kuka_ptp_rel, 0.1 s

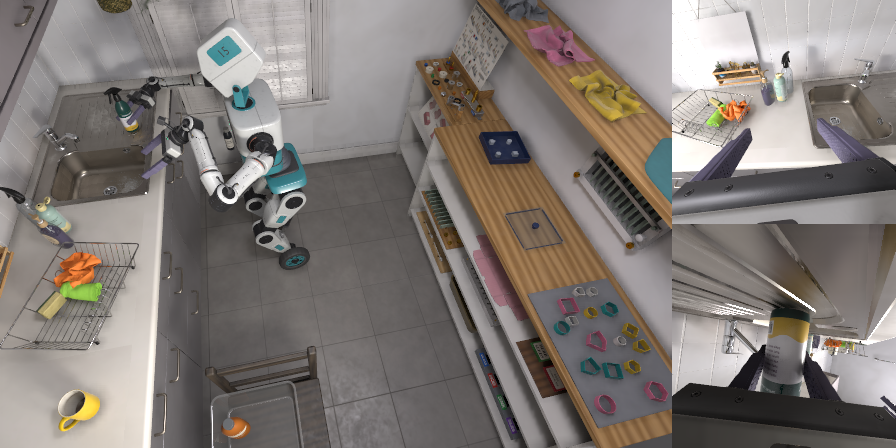R joints 40 61 -33 64 -39 53 -80, 641 -391 108, 70 68 -21, -70 72 0, 59. L joints 107 50 -66 128 66 -95 69, 503 180 322, 84 -5 -54, -6 -100 0, 120. Torso joints 315. Base. Camera 190 1360 1408, -22 -51 -83, -94 35 4

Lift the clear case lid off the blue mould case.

R: PTP_REL {A1 -0.30, A2 0.02, A3 0.19, A4 0.17, A5 0.11, A6 -0.18, A7 -0.34}
R: GRIP(49.1)
